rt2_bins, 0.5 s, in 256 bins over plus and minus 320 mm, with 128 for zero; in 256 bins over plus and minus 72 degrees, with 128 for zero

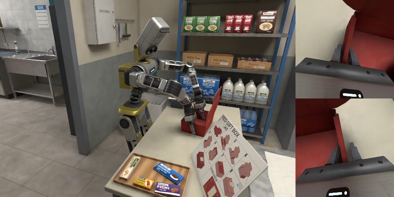R 451 -113 24, 34 -18 -92, -16 -98 13, 33. L 490 120 31, 34 -7 -94, -19 -98 0, 22. Base. Camera 543 -1261 700, -32 87 -36, 94 35 0

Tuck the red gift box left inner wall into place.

0 128 128 128 128 128 128 178 128 128 127 128 128 129 254 128 128 128
